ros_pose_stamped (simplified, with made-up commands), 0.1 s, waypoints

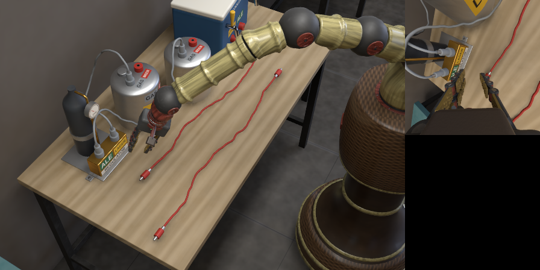R 834 397 131, 42 0 -91, -89 -21 -41, 39. Base. Camera 314 1349 1460, 19 -61 -77, -96 -29 -1
pose: {position: {x: 0.8342, y: 0.3970, z: 0.1307}, orientation: {x: -0.761, y: 0.613, z: -0.166, w: 0.134}}
gripper: {position: 0.0391}
base: {forward: 0.0000, left: 0.0000, turn_left: 0.000}

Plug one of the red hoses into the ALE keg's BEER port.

pose: {position: {x: 0.8252, y: 0.3942, z: 0.1226}, orientation: {x: -0.695, y: 0.700, z: -0.044, w: 0.156}}
base: {forward: -0.0006, left: 0.0002, turn_left: 0.000}
